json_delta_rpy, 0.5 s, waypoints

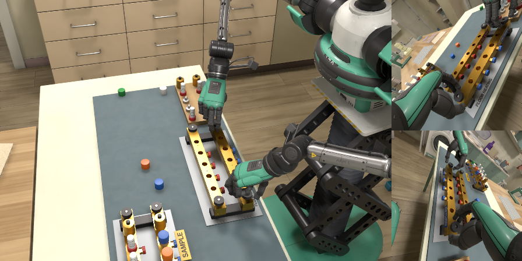R 401 -122 77, -1 -1 -100, 56 83 -2, 36, tips 14 21 124, 24 71 125, 7 72 126, -10 39 65, -21 39 59. L 437 176 77, -1 0 -100, -82 57 0, 35, tips 15 -22 125, 24 -72 125, 6 -72 125, -10 -40 66, -21 -39 59. Base. Camera 821 857 945, -26 -72 -65, -94 34 0

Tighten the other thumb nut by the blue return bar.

{"right": {"position": {"x": 2.3, "y": -0.1, "z": 0.7}, "rotation": {"roll": 0.7, "pitch": 0.3, "yaw": 39.5}, "thumb": {"thumb_x": 0.0, "thumb_y": 0.1, "thumb_z": 0.0}, "index": {"index_x": 0.0, "index_y": 0.1, "index_z": 0.0}, "middle": {"middle_x": 0.0, "middle_y": 0.1, "middle_z": 0.0}, "ring": {"ring_x": 0.0, "ring_y": 1.0, "ring_z": 0.7}, "little": {"little_x": 0.0, "little_y": 0.0, "little_z": 0.6}}, "left": {"position": {"x": 0.8, "y": -0.1, "z": 0.5}, "rotation": {"roll": -0.1, "pitch": 0.1, "yaw": 39.4}, "thumb": {"thumb_x": 0.7, "thumb_y": 0.6, "thumb_z": 0.0}, "index": {"index_x": -0.7, "index_y": 0.6, "index_z": 0.0}, "middle": {"middle_x": 0.0, "middle_y": -0.2, "middle_z": -0.1}, "ring": {"ring_x": 0.0, "ring_y": 0.0, "ring_z": 0.2}, "little": {"little_x": 0.0, "little_y": -0.1, "little_z": -0.1}}, "base": {"forward": -0.2, "left": 0.1, "turn_left": 0.0}}
